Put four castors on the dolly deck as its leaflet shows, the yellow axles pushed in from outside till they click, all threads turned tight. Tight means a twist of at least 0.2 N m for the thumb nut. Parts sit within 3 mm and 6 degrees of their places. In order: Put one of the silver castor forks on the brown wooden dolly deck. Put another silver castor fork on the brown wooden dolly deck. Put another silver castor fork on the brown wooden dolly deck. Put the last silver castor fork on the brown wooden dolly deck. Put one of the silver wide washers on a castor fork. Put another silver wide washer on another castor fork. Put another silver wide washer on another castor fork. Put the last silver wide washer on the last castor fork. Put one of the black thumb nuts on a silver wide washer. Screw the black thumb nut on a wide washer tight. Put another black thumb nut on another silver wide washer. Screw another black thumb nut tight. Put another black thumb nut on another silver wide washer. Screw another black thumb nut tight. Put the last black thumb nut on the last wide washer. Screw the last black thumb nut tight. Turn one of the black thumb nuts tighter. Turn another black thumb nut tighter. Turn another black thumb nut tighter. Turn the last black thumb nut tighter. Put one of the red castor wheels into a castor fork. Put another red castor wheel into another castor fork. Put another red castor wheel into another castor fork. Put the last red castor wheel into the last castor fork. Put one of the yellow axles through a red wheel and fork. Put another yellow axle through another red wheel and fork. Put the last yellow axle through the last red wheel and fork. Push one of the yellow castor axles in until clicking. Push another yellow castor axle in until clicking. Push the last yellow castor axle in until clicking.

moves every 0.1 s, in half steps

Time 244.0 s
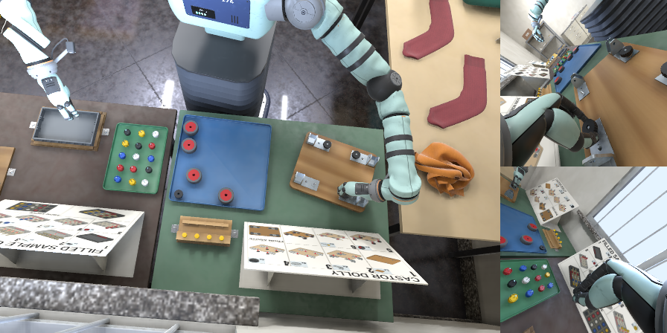C571 R395712358506598484537483409000t512534604i518542605m504541605e358659454 L590758317499600499597501475012t514477604i513443605m505464556e605703382

L499496502501582498500t500501500i500499500
L499496502501500498500t500501500i500498500
L499496504503426497500t500502500i500498500
L502496505503396499500t500502500i500498500
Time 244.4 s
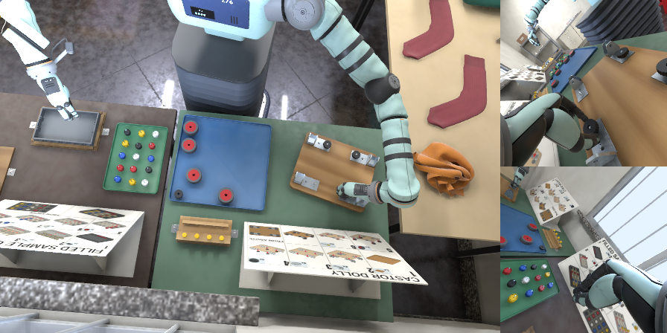C571 R395713358506598484537483409000t512534604i518542605m504541605e358658454 L590757316500600501599500489015t514480605i513441605m505464557e604702380

L502496505500390500500
L501496503498392499500
L501498503498392499500t499501500m500500502
L501498503500390500500m500500504
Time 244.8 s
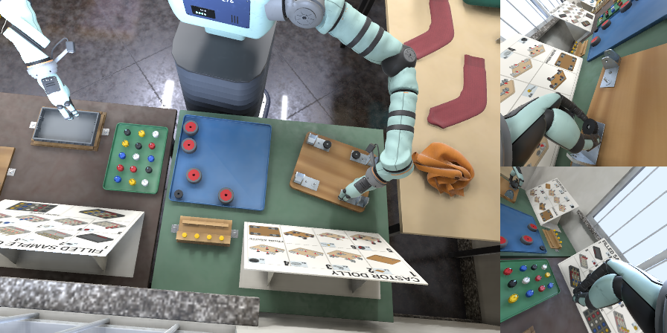C571 R395712358506598484537483409000t512534604i518542605m504541605e358659454 L590758317501600501575498567017t514481605i513440605m505464558e616699399

L499496502500394500500t498496500i499504500m500500505
L497496503497404501500t499496499i500504499m500500503e516440513
L494498504497414503500t499499500i500501500e505498515
L497496503497438501500t500499500i500502500e498538516
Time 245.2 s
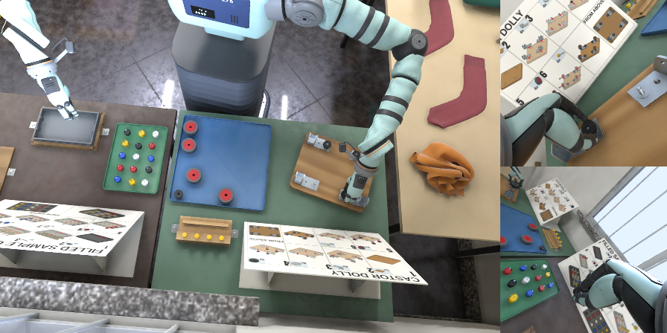C571 R395713358506598484537483409000t512534604i518542605m504541605e358659453 L590758317500600501515499599014t513479604i513442605m505464562e620689404

L502496501496472499500t501495499i501506499m500500499
Lt501493498i501508498m500500497
hold
L499496502t500493499m500500497
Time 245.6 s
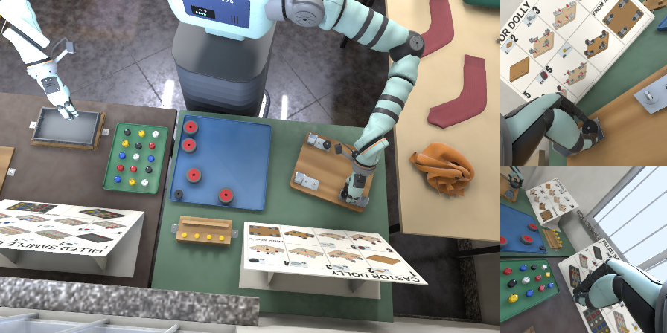C571 R395712358506598484537483409000t512534604i518542605m504541605e358659453 L590757317500600500509500600012t513478604i513444605m505464559e620693406

L499496504500522500500m500500497
L499498504502558501500
L504498501502582501500m500500497
L504496500500594500500
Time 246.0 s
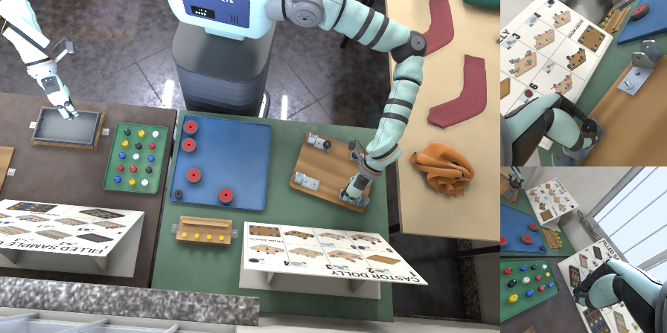C571 R395712358506598484537483409000t512534604i518542605m504541605e358659454 L590758317501600501553498585011t514477604i513443605m505464556e620690403

L500496500497604501500
L497496501499610502500
L497496501499612502500i501507499m500499499
L497496501500610500500
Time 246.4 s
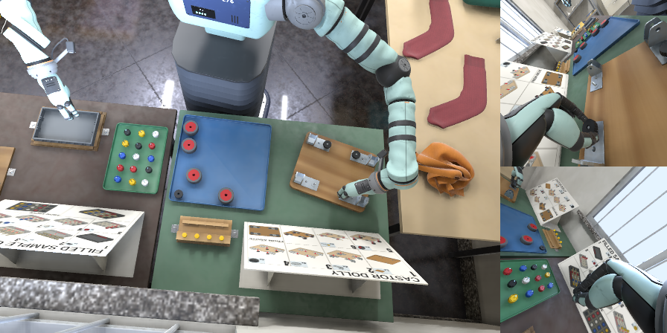C571 R395712358506598484537483409000t512534604i518542605m504541605e358659453 L590758317499600499598501518011t514477605i513444605m505463555e612701392

L497496501501610498500t499496499i501505499
L499496502501610498500t500499500i500501500m500501500
L499496502501588498500t500501500i500499500m500501501
L499496502501508496500i500498500
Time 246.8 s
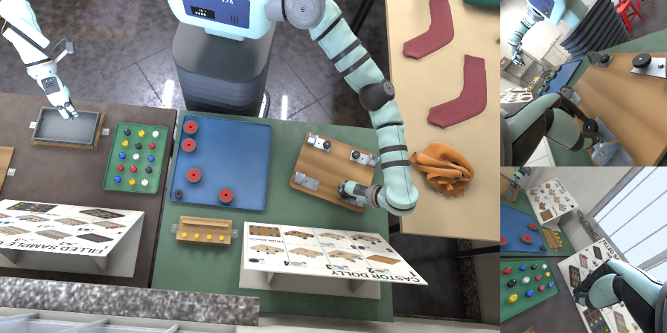C571 R395713358506599484537483409000t512534604i518542605m504541605e358658454 L590757316499600499589501455013t514479605i513443605m506464555e599702374

L499496504503430497500t499502500i500498500
L502496505503398499500i500498500
L504496506500392500500i500500499
L503496503500390500500
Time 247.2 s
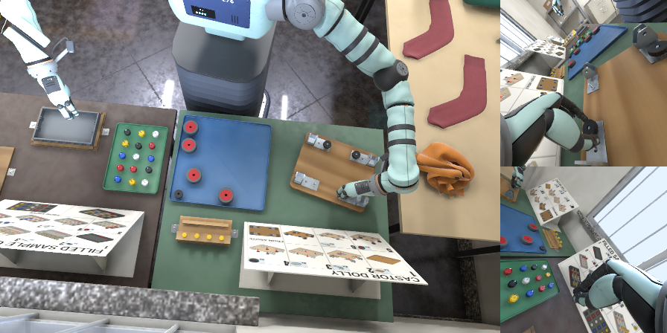C571 R395712358506598484537483409000t512534604i518542605m504541605e358658454 L590757317500600501596499528015t513480605i513441605m505464555e610702389

L499498502500390500500t500501500i500499500m500500502
L499498502498390499500m500500503
L501496503498392499500t500496500i500501501m500500507
L499496504497404501500i500504501e518438515
